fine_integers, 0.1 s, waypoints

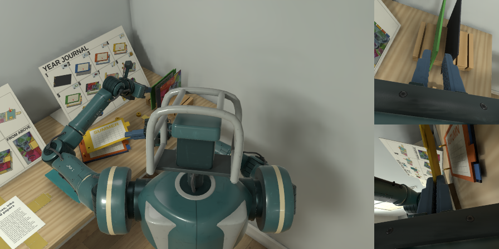R 451 235 71, 0 99 -15, 4 -15 -99, 3. L 645 178 143, 68 -46 -58, -56 -83 0, 20. Base. Camera -556 30 1071, 73 -1 -68, -1 -100 0
45076,23523,7133,-17226,-357,-266,316,64549,17814,14337,24588,-7544,12767,1969,0,0,0

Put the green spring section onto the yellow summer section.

44796,24240,7042,-17179,-307,-345,42,65636,17132,13538,24580,-7535,12777,1969,-45,-34,3
